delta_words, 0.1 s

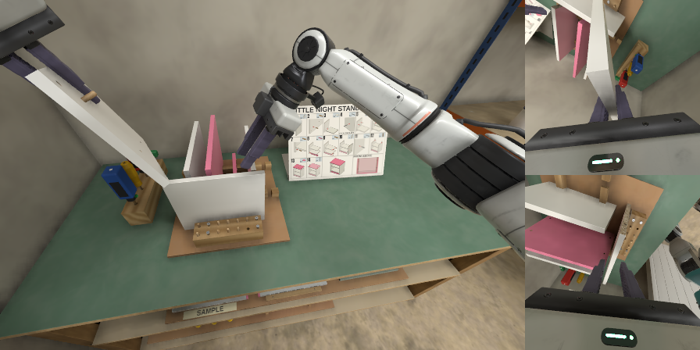R -44 296 378, -52 86 -3, 25 12 -96, 36. L -322 138 344, -10 83 55, -71 33 -62, 15. Base. Head 6 43. Camera 585, 0 69 73, 100 0 0

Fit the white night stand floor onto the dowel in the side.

R right 2 down 22 near 2 tipnear 5 cw 5 tipright 2 L up 2 near 1 tipaway 0 close 15 B500500500
